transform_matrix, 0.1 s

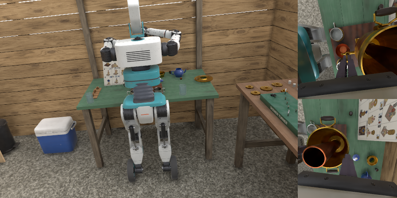R 463 -35 1019, 0 0 -100, 99 -16 0, 0. L 260 -9 934, 0 0 -100, 100 0 0, 5. Base. Camera -1606 -114 1619, 89 4 -45, 0 -100 -10
right matrix: 0.157 0.988 0.003 0.463 0.988 -0.157 0.002 -0.035 0.002 0.003 -1.000 1.019; gripper: 0.000
left matrix: -0.002 1.000 0.001 0.260 1.000 0.002 -0.001 -0.009 -0.001 0.001 -1.000 0.934; gripper: 0.005
base: 0.000 0.000 0.000

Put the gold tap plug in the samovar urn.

right matrix: 0.157 0.988 0.003 0.463 0.988 -0.157 0.002 -0.035 0.002 0.002 -1.000 1.018
left matrix: -0.002 1.000 0.001 0.260 1.000 0.002 0.000 -0.009 0.000 0.001 -1.000 0.933; gripper: 0.000
